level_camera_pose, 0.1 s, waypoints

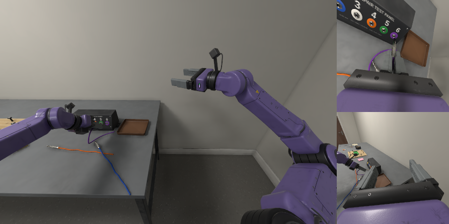R 52 131 483, -79 7 61, 58 -21 78, 88. L -377 391 465, 19 74 65, 93 -34 12, 11. Base. Camera 1280, 0 54 84, 100 0 0
R513533371421507561558479578088 L406598366519574565593466512011 B500500500

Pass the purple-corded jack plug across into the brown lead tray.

R510534369421507561558479578082 L406591363524573565594466504000
